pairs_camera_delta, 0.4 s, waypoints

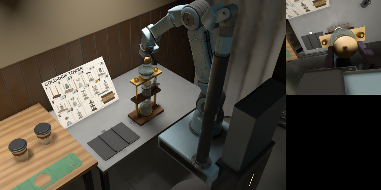R -1 -182 1619, -21 58 79, 75 -42 51, 54. Base. Camera 1285, 0 -78 -63

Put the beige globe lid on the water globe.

position x=+1 y=+6 z=+5 rotation rx=+0.0 ry=+0.3 rz=+0.6 grip=-9 | base forward=+0 left=+0 turn_left=+0.0
